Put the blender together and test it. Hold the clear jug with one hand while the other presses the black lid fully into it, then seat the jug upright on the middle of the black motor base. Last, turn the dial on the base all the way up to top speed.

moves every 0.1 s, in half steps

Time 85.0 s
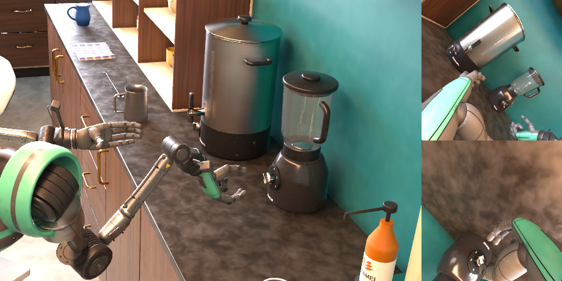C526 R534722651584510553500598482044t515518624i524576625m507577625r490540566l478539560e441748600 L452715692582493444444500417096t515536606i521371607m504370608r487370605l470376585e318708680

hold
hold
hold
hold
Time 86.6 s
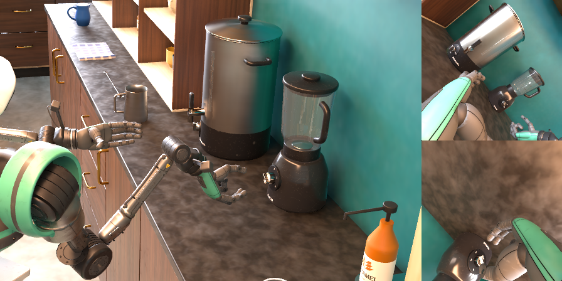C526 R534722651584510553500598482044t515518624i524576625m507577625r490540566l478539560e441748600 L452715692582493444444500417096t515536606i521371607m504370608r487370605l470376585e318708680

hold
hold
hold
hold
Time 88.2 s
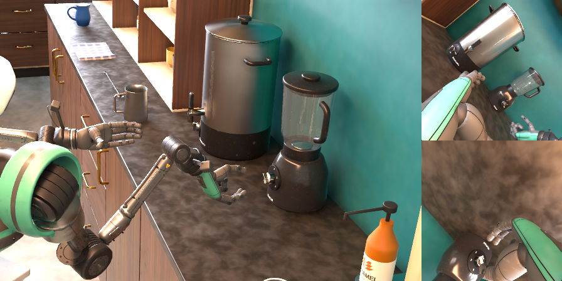C526 R534722651584510553500598482044t515518624i524576625m507577625r490540566l478539560e441748600 L452715692582493444444500417096t515536606i521371607m504370608r487370605l470376585e318708680

hold
hold
hold
hold
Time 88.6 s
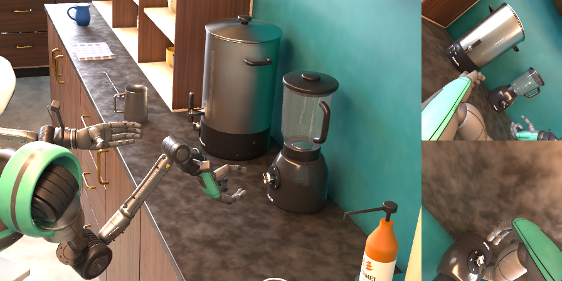C526 R534722651584510553500598482044t515518624i524576625m507577625r490540566l478539560e441748600 L452715692582493444444500417096t515536606i521371607m504370608r487370605l470376585e318708680

hold
hold
hold
hold
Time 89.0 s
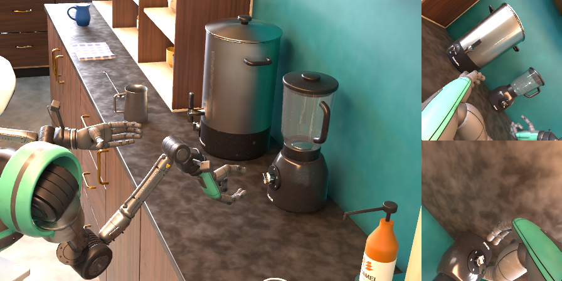C526 R534722651584510553500598482044t515518624i524576625m507577625r490540566l478539560e441748600 L452715692582493444444500417096t515536606i521371607m504370608r487370605l470376585e318708680

hold
hold
hold
hold
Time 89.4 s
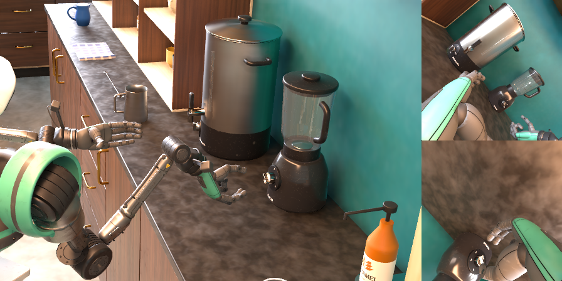C526 R534722651584510553500598482044t515518624i524576625m507577625r490540566l478539560e441748600 L452715692582493444444500417096t515536606i521371607m504370608r487370605l470376585e318708680

hold
hold
hold
hold
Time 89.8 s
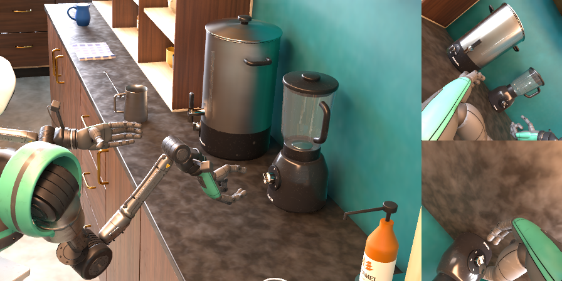C526 R534722651584510553500598482044t515518624i524576625m507577625r490540566l478539560e441748600 L452715692582493444444500417096t515536606i521371607m504370608r487370605l470376585e318708680

hold
hold
hold
hold
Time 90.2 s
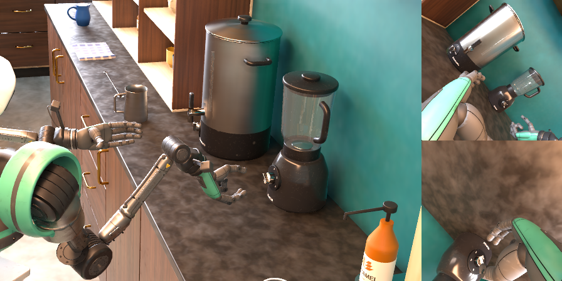C526 R534722651584510553500598482044t515518624i524576625m507577625r490540566l478539560e441748600 L452715692582493444444500417096t515536606i521371607m504370608r487370605l470376585e318708680

hold
hold
hold
hold
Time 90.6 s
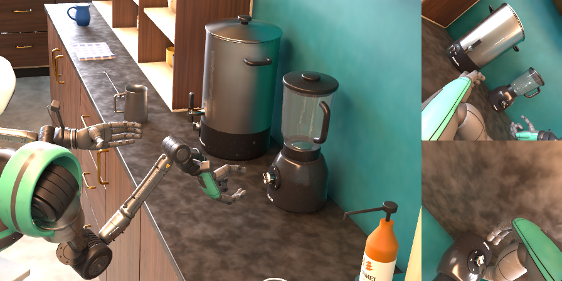C526 R534722651584510553500598482044t515518624i524576625m507577625r490540566l478539560e441748600 L452715692582493444444500417096t515536606i521371607m504370608r487370605l470376585e318708680

hold
hold
hold
hold
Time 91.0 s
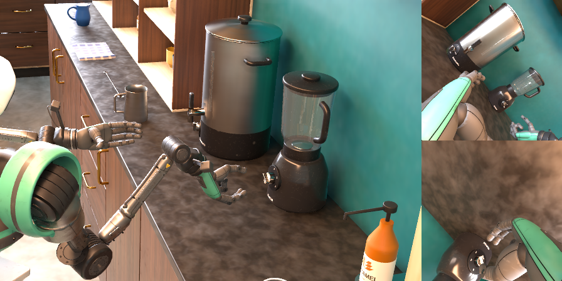C526 R534722651584510553500598482044t515518624i524576625m507577625r490540566l478539560e441748600 L452715692582493444444500417096t515536606i521371607m504370608r487370605l470376585e318708680

hold
hold
hold
hold
